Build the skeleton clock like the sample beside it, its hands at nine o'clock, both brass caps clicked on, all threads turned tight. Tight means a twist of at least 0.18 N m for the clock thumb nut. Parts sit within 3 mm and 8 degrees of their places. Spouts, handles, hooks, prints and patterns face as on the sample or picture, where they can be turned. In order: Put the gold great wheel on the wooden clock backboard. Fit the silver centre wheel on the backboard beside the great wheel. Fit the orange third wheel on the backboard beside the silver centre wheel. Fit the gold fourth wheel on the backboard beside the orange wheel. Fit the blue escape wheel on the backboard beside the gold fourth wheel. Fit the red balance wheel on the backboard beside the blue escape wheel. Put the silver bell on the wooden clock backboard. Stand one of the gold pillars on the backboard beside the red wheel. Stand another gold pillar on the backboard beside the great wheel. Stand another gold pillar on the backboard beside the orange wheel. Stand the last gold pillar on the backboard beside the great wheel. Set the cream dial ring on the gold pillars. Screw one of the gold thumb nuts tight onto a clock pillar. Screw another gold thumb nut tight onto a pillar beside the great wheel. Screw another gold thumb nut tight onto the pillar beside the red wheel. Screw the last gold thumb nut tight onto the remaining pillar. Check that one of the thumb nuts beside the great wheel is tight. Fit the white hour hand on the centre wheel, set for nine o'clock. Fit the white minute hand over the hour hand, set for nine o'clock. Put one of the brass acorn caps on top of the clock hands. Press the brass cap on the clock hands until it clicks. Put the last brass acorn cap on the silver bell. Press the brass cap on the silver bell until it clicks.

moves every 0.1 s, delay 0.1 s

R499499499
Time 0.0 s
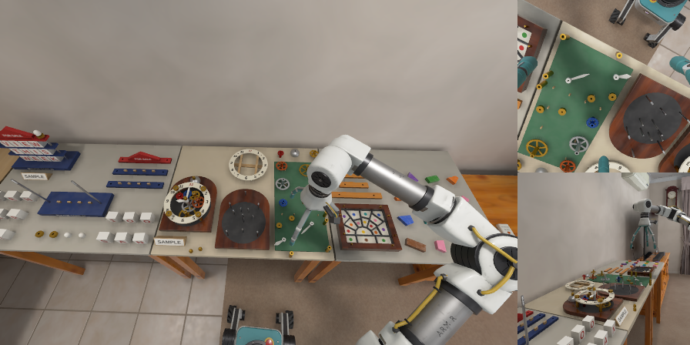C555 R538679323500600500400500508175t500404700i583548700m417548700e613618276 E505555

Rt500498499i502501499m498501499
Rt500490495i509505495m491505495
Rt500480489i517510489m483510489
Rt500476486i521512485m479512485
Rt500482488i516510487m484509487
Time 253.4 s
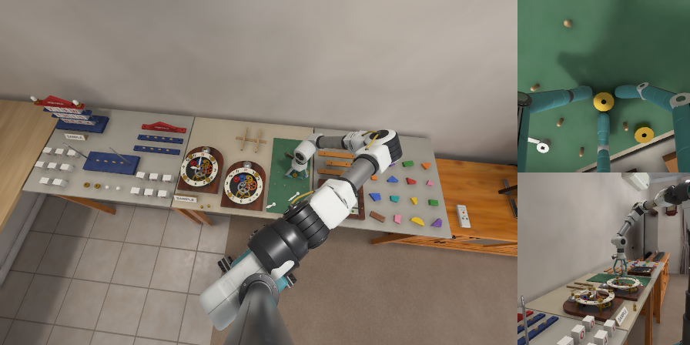C567 R551804371500600500590500543031t500478699i519511700m481511699e600664338 E461567

Rt500504500i496497500
Rt500504500i496497500m504498500
Rt500504500i495497500m503498500
Rt500501500i498499499m501500500
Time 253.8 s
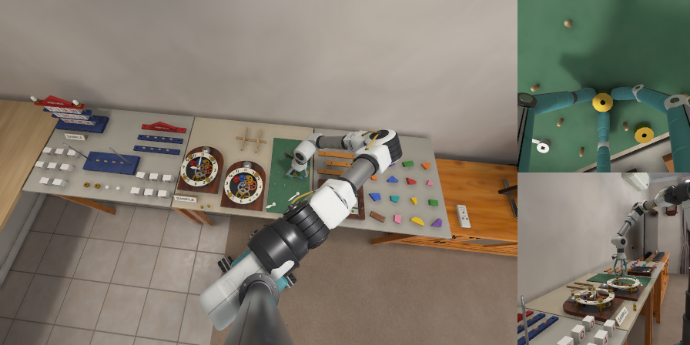C567 R551804371500600500590500543022t500482700i515508700m485509699e600664338 E461567

Rt500504498i493496497m506497498
Rt500505498i493496497m507496497
Rt500506498i492495497m508496497
Rm507496498
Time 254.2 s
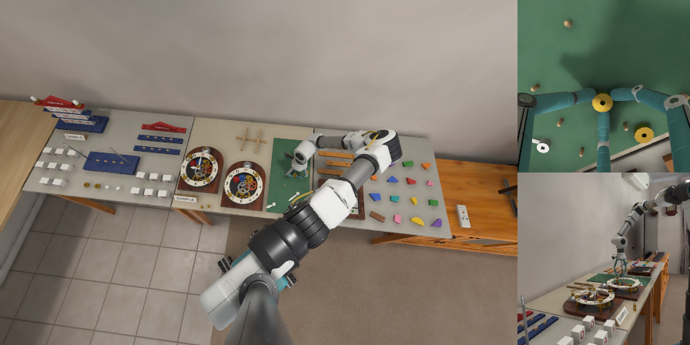C567 R551804371500600500590500543021t500483699i514508699m485508699e600664338 E461567

hold
hold
R499492499500499500500t500509498i488493496m512493496
R497484499500496500500t500511497i486492495m514492495
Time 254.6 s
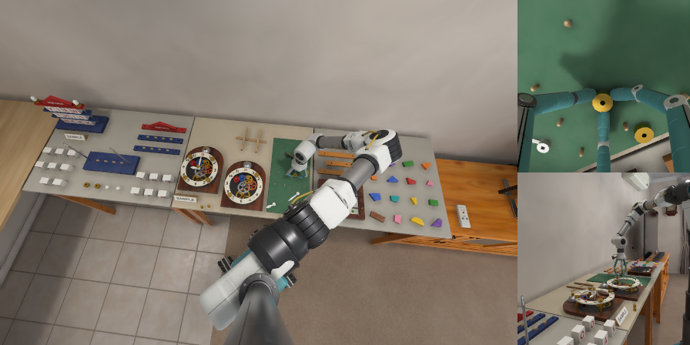C567 R551804371500600500590500543021t500483699i514508699m485509699e600664338 E461567

R486474499500488500500
R474469499500480500500i486492495
R458470499500471500500
R448473499500466500500
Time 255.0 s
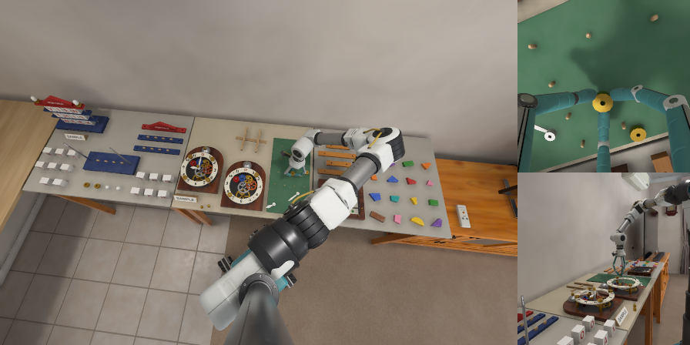C567 R543794371499600500579500562020t500484699i513507699m485509699e600661338 E461567

R441479499500462500500
R439482500500460500500
R438485500500458500500
R438485500500457500500
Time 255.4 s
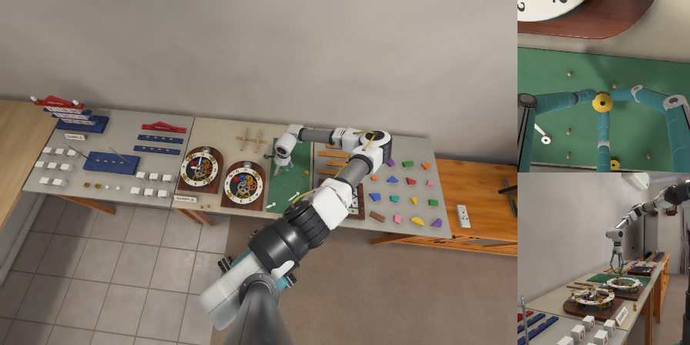C567 R521788371500600499540501592020t500484699i513507699m485508699e594673342 E461567

R438486500500456500500
R438486500500456500500
R438487500501456500500
R438486499501457500500
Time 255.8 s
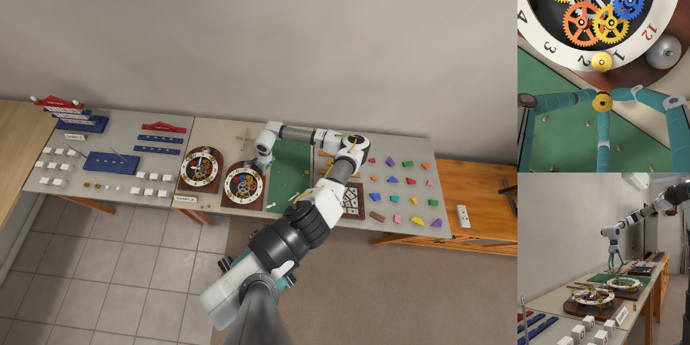C567 R499783372500600499486501599020t500484699i513507699m485508699e581687347 E461567

R438487499501458500500
R438489500500459500500
R439493500500461500500
R441498500501464500500
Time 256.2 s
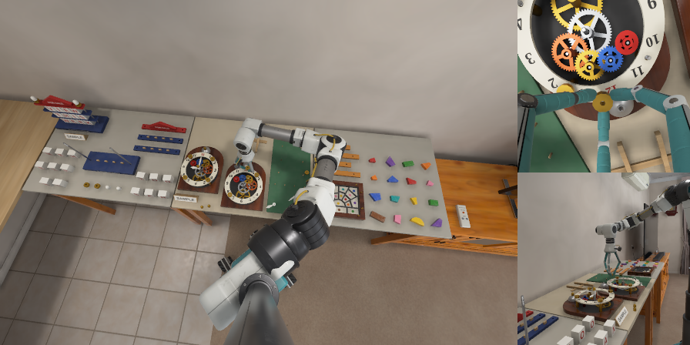C567 R477780372500600499439501579020t500484699i513507699m485508699e563696354 E461567

R454506499501472500500
R470512499501480500500i486493495m514491494
R485512499500488500500
R493508498500493500500
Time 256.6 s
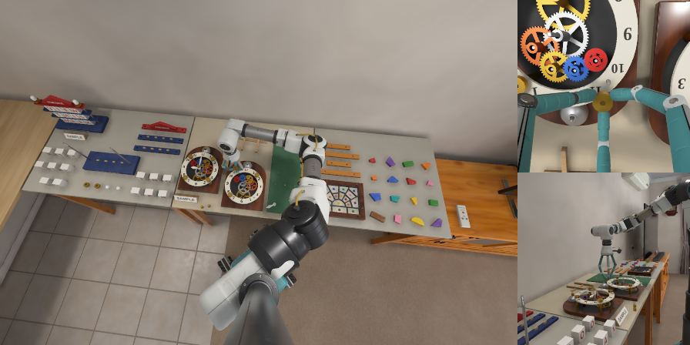C567 R465783373501600500419501558020t500483699i513508699m485508699e551700356 E461567

Rt500508498i488494496m512493496
Rt500507498i490495497m510494497
hold
hold
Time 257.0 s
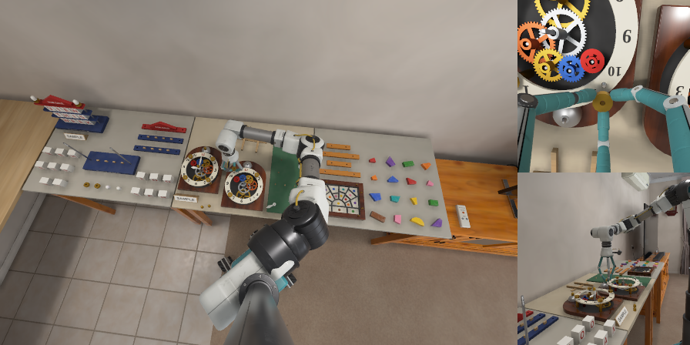C567 R464784372501600500417501556020t500483699i513508699m485508699e550701356 E461567

Rm511494496
hold
hold
R501499499
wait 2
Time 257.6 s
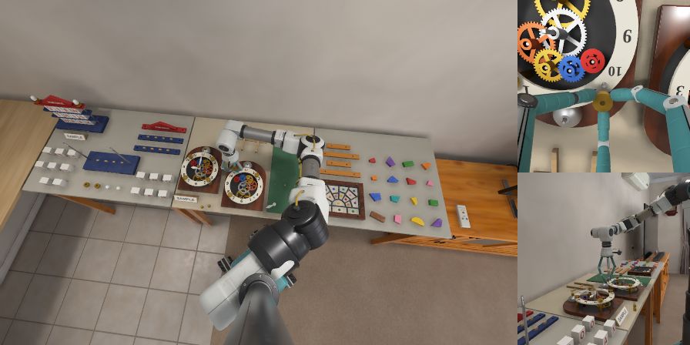C567 R464785373501600500417501556020t500483699i513508699m485508699e550701356 E461567

hold
R498498491
R496499485
R497500485
R498502491500501500500
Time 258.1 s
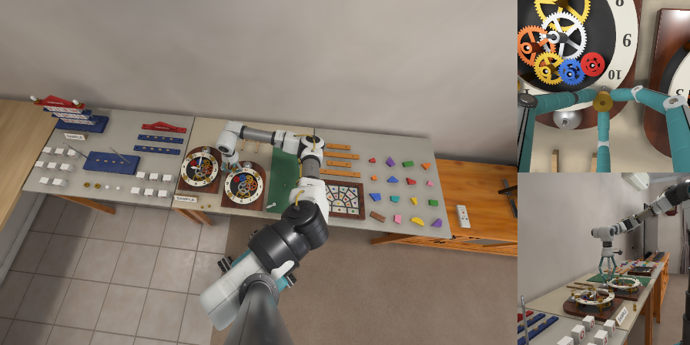C567 R463785370501600500417501556020t500483699i513508699m485508699e550701355 E461567

R499503496500506500500
R500503499500512500500
R500503499500517500500
R500502499500519500500
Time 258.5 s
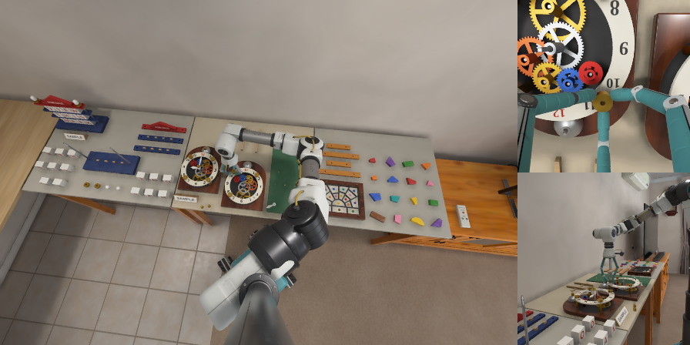C567 R463786369501600500421501561020t500483699i513508699m485508699e550702355 E461567

R499502499500516500500
R500502499501510500500
R500502499501505500500
R500502498
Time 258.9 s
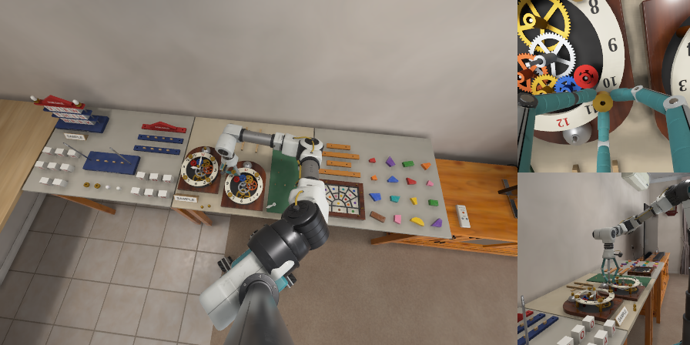C567 R463787369501600500435501576020t500483699i513508700m485508699e550703354 E461567

hold
hold
Ri491494497
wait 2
R500499499500512500500t500508498i489493496m513493495
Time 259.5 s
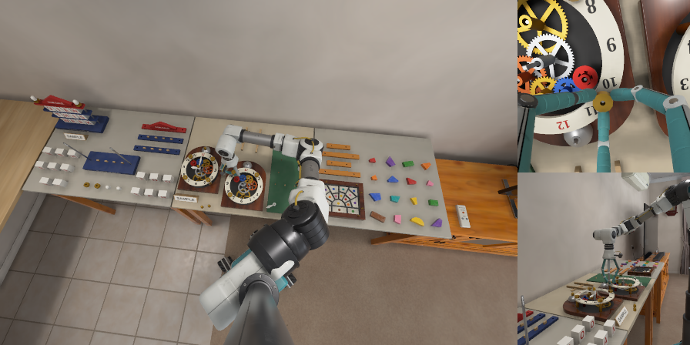C567 R463788369501600500436500577020t500483699i514508700m485508699e550704354 E461567

R500499499500525500500i488493496
R500499499500544500500
R500499499500559500500m512492495
R500499499500568500500i487494495m512491495
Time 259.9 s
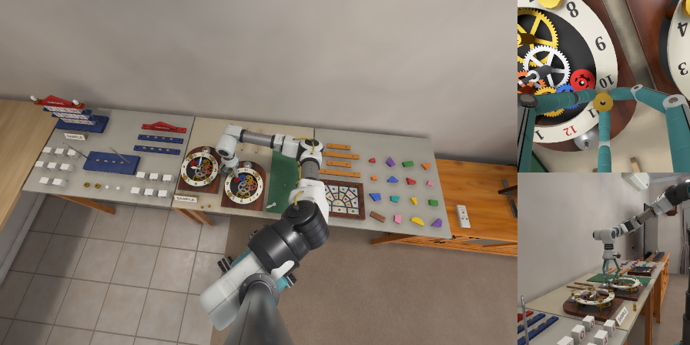C567 R463788369501600500468500595020t500483699i514507700m486509699e550706353 E461567

R500499499501571500500
R499499498501571500500e502514490
R499499498501571500500
R500499498501572500500t500510497i485493495m513490495
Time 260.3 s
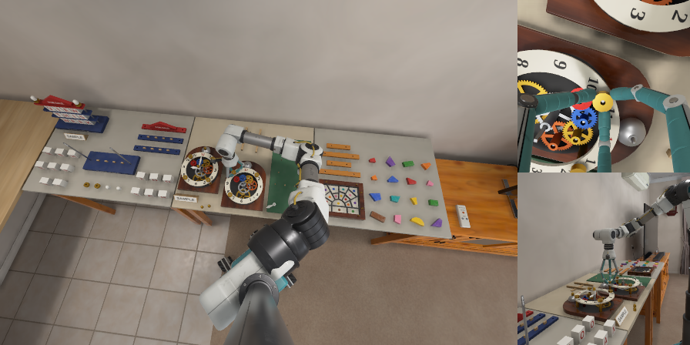C567 R463788369500600500552500585020t500483699i514507699m486509699e550710350 E461567

R499498498501572500500t500511496i483492494m514488494e500517487
R499498498500572500500t500513496i481491493m516487493
R500499499500571500500
R500499498501571500500t500512496
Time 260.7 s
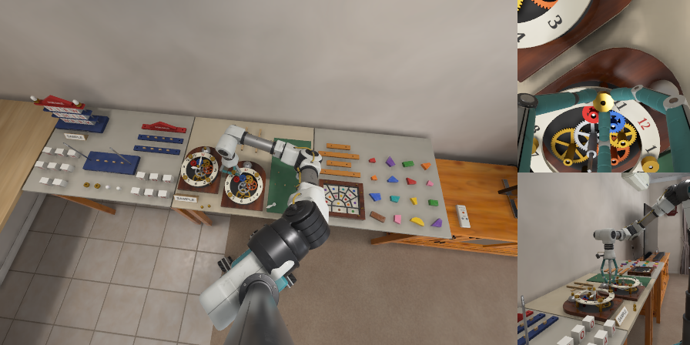C567 R463788369500600500599500513019t500484699i514508699m486509699e549716345 E461567

R499498498501572500500e497519484
R499498498501572500500
R499499498500572500500e496516486
R499499498501571500500e497510491
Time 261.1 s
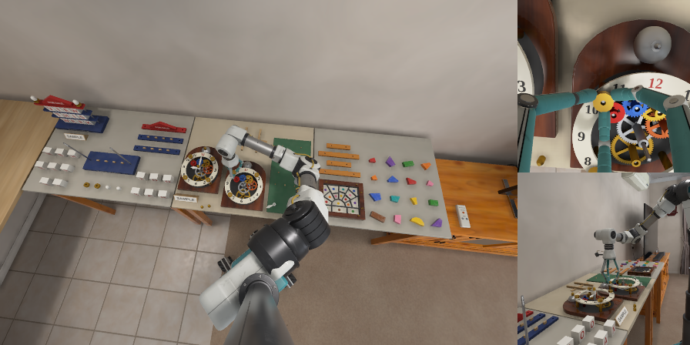C567 R463788369500600500580500440019t500484699i514508699m486509699e548721341 E461567

R499498499501572500500e499504496
R499498499501572500500e500500500
R499498499500572500500e500500500
R499498499500571500500e501499501
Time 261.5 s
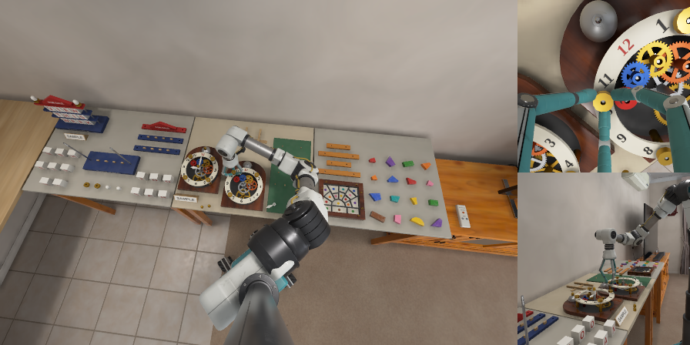C567 R463788369500600500492500400019t500484699i513508699m487509699e547724339 E461567

R499499499500571500500e501498502
R499498499501572500500e502496503
R499498499501572500500
R499498499500572500500t500508498i487493496m510490496
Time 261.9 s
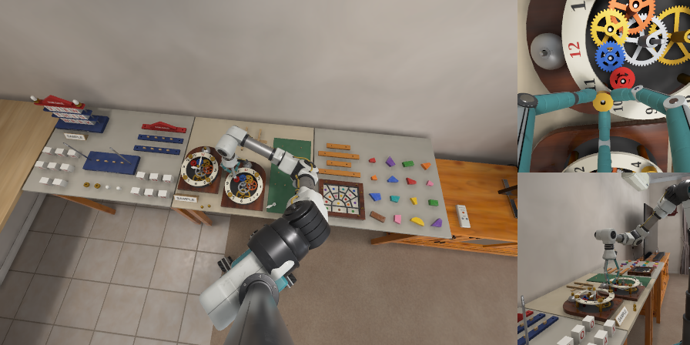C567 R463788369501600500424500434019t500484699i513508699m487509699e547724339 E461567

R500498499500570500500t500510497i485492495m511489495
R500499499500561500500t500512496i483492493m513488494
R500499499501552500500t500509497i487494495m510490495e490518480
R499498499501545500500m510490496e476531462
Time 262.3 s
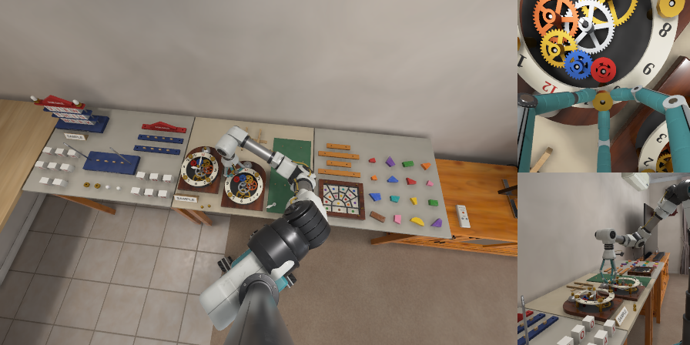C567 R463788369500600499401500514020t500483699i513508700m486508699e544729334 E461567

R500498499501534500500i488494496e471534457
R501499498500519500500t500510497m509491496
Rt500512497i488492495m512491495
Rt500513497i487490495m515489494
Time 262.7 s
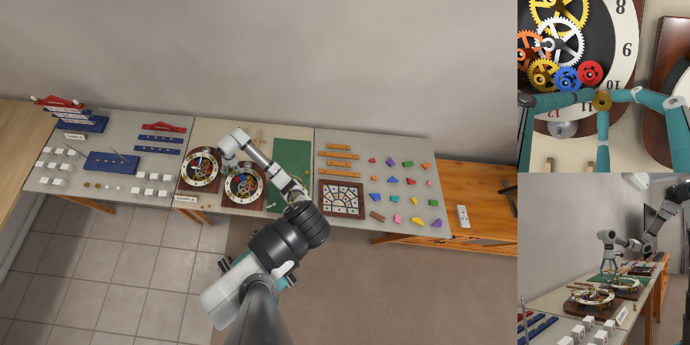C567 R463788369500600500417500556020t500482699i512509699m485507699e536739322 E461567

Rt500514496i485488494m516488493
Rt500509497i491492496m510491495
R500499498500498499500t500504499i495496498m505496498
R500499498500495499500t500499500i499500500m500500501
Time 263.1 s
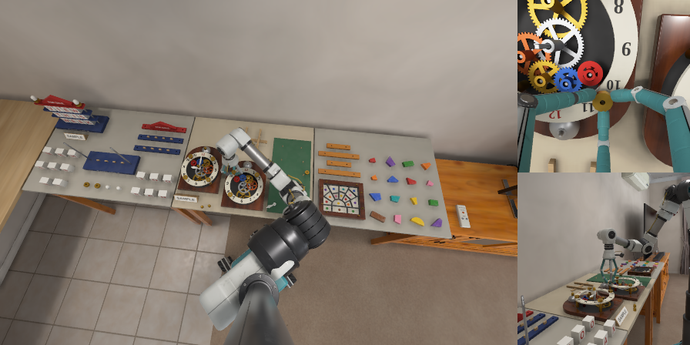C567 R463788369500600500417500556020t500483699i512509699m486508699e536739322 E461567

R500498498500489500500t500499500i501500500m499500500e507494509
R500499499500481500500t500498500i502500500m499500500e514488516
R500499500500466500500t500498500i502500500m499501499e521479528
R500499499500449500500t500497500i503501500m498502500e526468539
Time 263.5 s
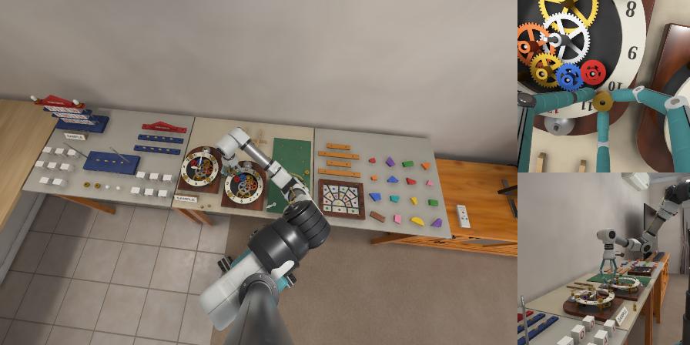C567 R463788369501600500406501535025t500480699i514510700m484509699e540735327 E461567

R500498499500437500500t500497500m497502500e527463541
R501498499499431500500m498501500
R501499499499430500500i503501500
R500499499499430501500m499501500
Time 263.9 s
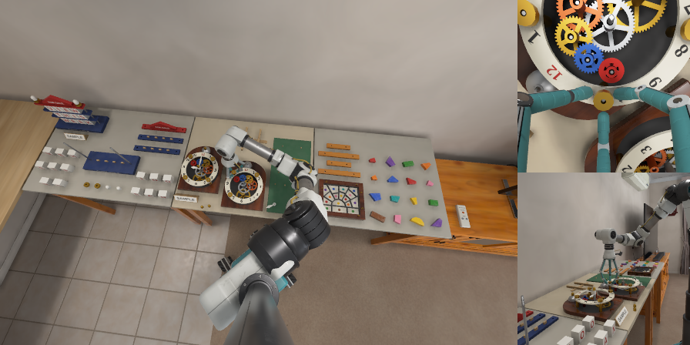C567 R463788369501600501406501466030t500477699i517511700m481511699e546726338 E461567

R500499498499430501500i503500500
R500498498499429500500
R500498498500429500500
R500498499500429500500
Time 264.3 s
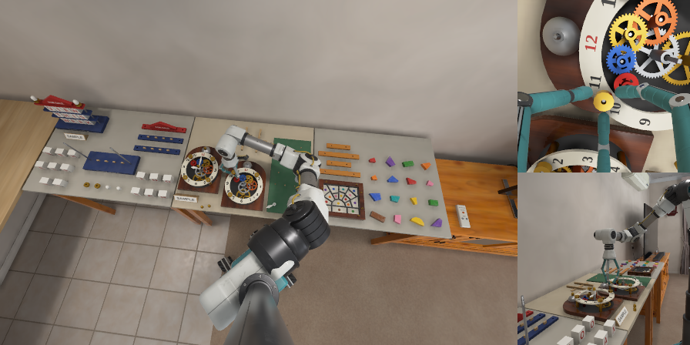C567 R463788369500600500466500406033t500477699i520511700m480511699e549718344 E461567

R500499499500429500500
R500499499500429500500
R500499499500429500500e503487509
R500498498499430500500
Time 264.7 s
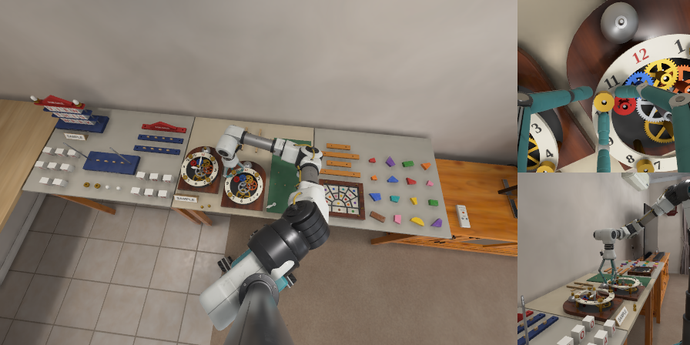C567 R463788369500600501561500421033t500477699i520511700m480511699e550710350 E461567

R500499498500429500500
R500498499500429500500
R500499499500429500500
R499498498499429500500
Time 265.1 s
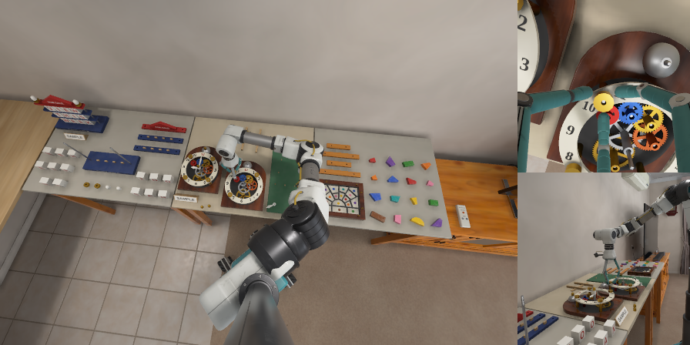C567 R463788369500600500599500485033t500477699i520511700m480511699e550706352 E461567

R499499499500429500500
R500498499500429500500
R500499499500430500500
R500498498500430500500
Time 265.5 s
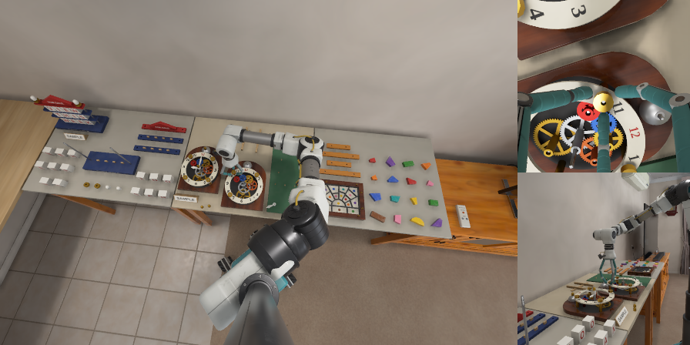C567 R463788369500600501574499567033t500477699i520511700m480511699e550702355 E461567

R500499498500429500500
R500499498500429500500
R500499499500429500500
R500499499500429499500
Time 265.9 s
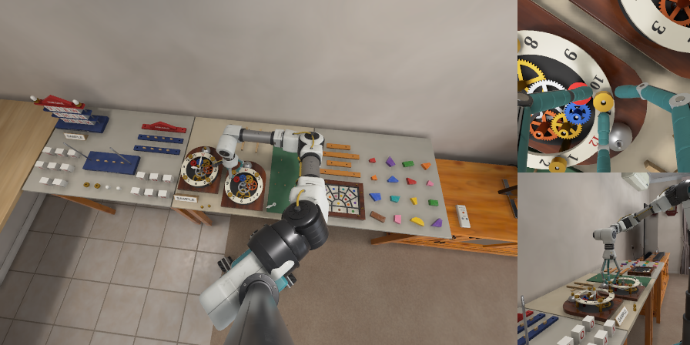C567 R463788369500600500495499600033t500477699i520511700m480511699e550698358 E461567

R500498499500444499500
R499498498500468500500
hold
hold
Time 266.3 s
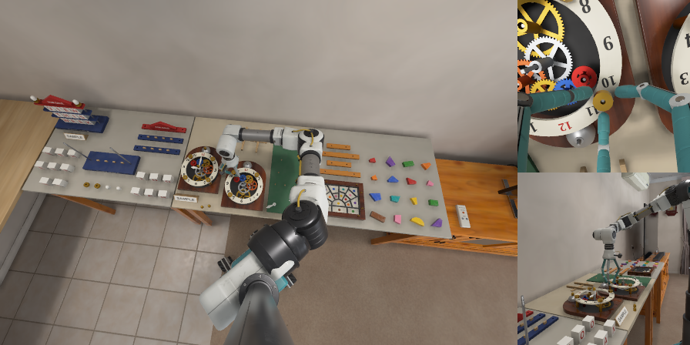C567 R463788369500600501439499579033t500477699i520511700m480511699e549695359 E461567

hold
Ri499499499
R500499499500502499500t500505500i495497499m504498500
R500499499500503499500i495497500
R500499499500504500500t500505500m504498500
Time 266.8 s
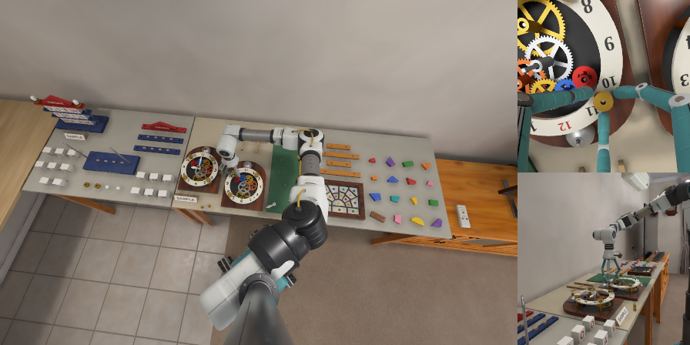C567 R463788369500600500440500580025t500481699i516509699m483510699e549695359 E461567

R500499499500506500500t500505500i496498500m504498500
R500499499500510500500t500501500i495498500m504498500
R500499499500516500500t500501500i498499500m501499500
R500499499500534500500t500506498i492496497m506495498
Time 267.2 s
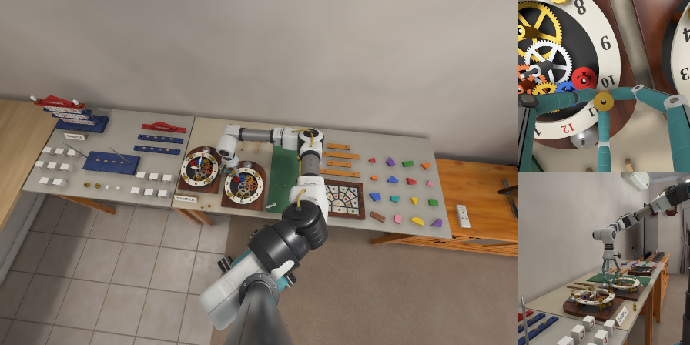C567 R463788369500600500450500587023t500481700i515508700m485509700e549695359 E461567

R500499498500553500500t500513496i486493494m512492495e504510494
R500499499501566500500t500511496i486494495m511493496
R501499499501571500500
R501499499501572500500i487496495m510492495
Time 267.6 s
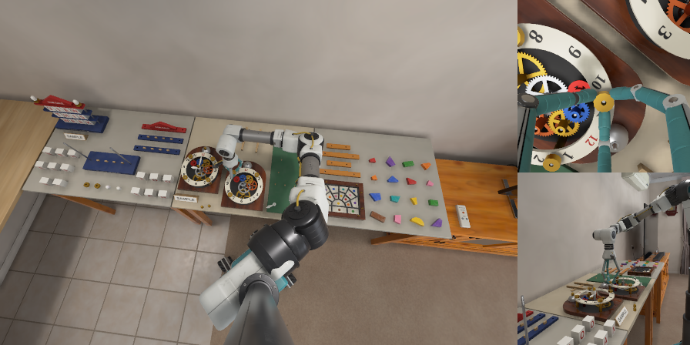C567 R463788369500600500509500600020t500484699i514506699m486509699e550698357 E461567

R501499499500572500500
R501499499500572500500t500510497i485495495m512490495
R500498499501572500500t500512496i482494494m513489495
R500498498501572500500t500513496i481494494m515489494
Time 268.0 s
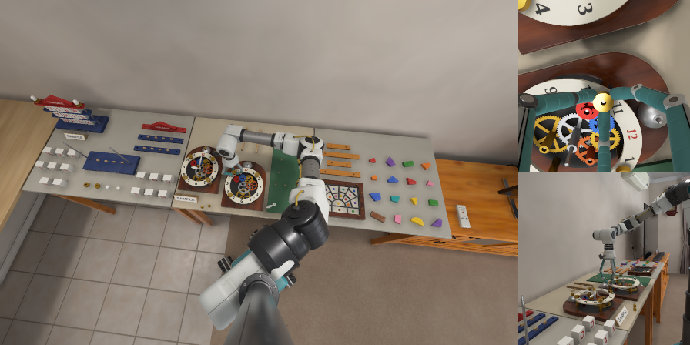C567 R464788369500600500584500555020t500483699i514506699m486509699e550702355 E461567

R500498498501571500500
R500499498500571500500
R500499498500572500500t500509498i487497496m510492496e501515490
R500499498500572500500t500509497i486497495m511491495
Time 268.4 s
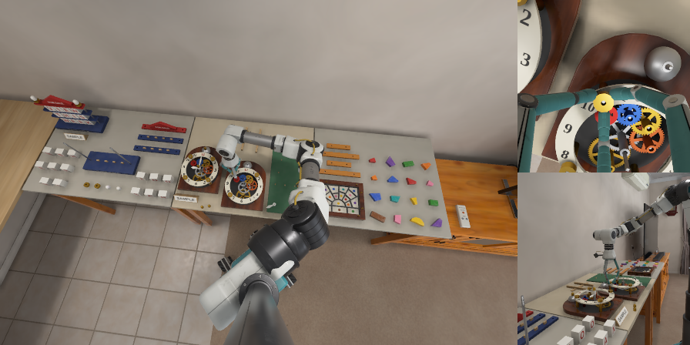C567 R464788369500600500591500459019t500484699i514507699m486509699e551707352 E461567

R500499498501572500500t500511497i484496495m513490495
R500499498501571500500t500512496i482494494m515489494
R500498498500572500500t500513495i482493493m516488493
R499499498500572500500t500510497i485495495m514490495
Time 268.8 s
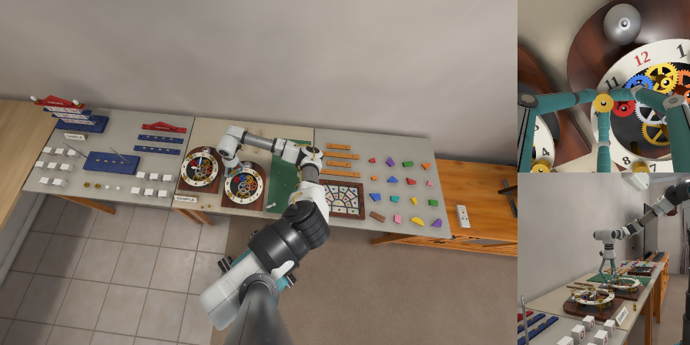C567 R464788369500600500526500403019t500484699i513507699m485509699e550712348 E461567

R499499498500572500500t500508498i487497496m511492496e497519486
R499498498501571500500t500509497i485496495m513491495
R499499498501572500500i486496495m512491495
R499499499500572500500t500511497i484495495m514490495
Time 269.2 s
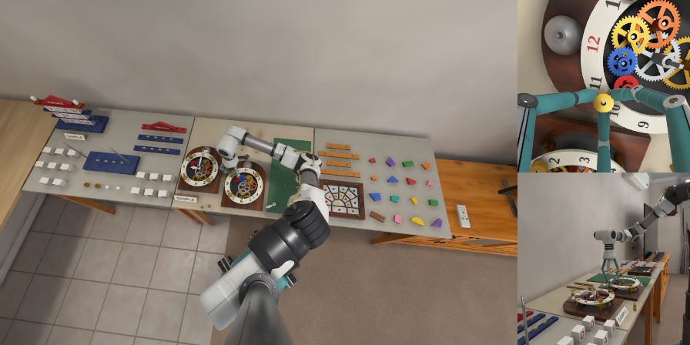C567 R463788369500600500441500419020t500484699i513507699m485509699e549719343 E461567

R499499499500572500500t500509497i486496495m512491495
R499499499500571500500t500510497i484495494m514490494e492521480
R499499499501570500500t500512496i482494493m516489493
R499499499501562500500i481494493
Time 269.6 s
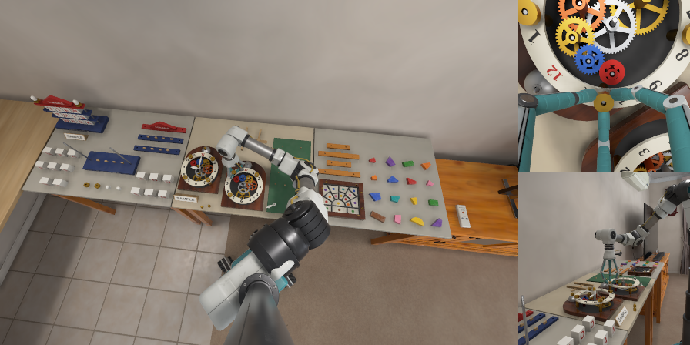C567 R463789369500600500400500495019t500484699i513507699m485509699e546727336 E461567

R499498500501553500500e488520479
R498498500501545500500e472535459
R500499500500533500500e469535456
R501499499500519500500
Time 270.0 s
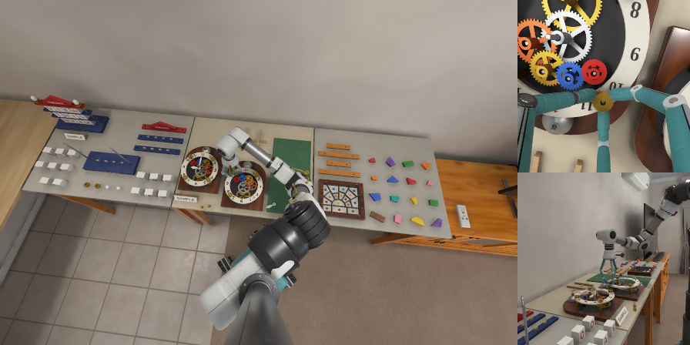C567 R463788369499600500414500551019t500483699i513507699m485508699e538737324 E461567

hold
Rt500510497i486497495m513492495
Rt500509498i487497496m512492496
Rm512492496
R500499500500497499500t500504499i494498498m505496498
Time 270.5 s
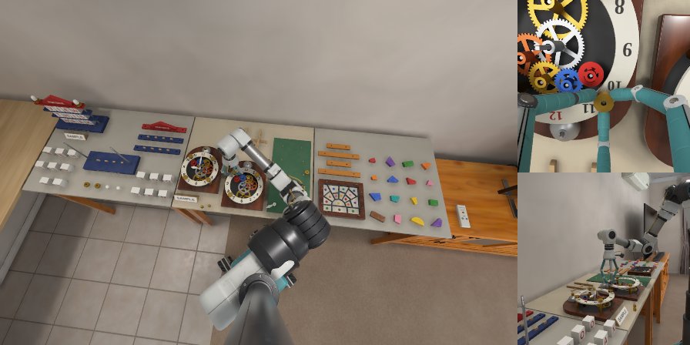C567 R464788369500600500418500557020t500484699i513508699m485509699e537739322 E461567

R500499500500494499500t500500499i500499500m500499500
R500499500500487500500t500499500i501500500m499500500
R500499499501480500500t500498500i501501500m498501500e513489515
R500498499501464500500t500498500i501501500m498501500e523477530
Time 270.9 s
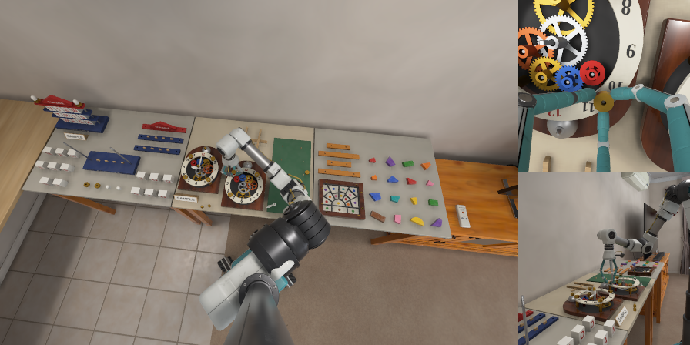C567 R464788370500600500411500545024t500482699i516508699m484509699e539737324 E461567

R500499499500448500500t500497500i502501500m497502500e527467540
R501499499499436500500m499501500e526462543
R501499498499432500500t500499500
R501499498499430500500
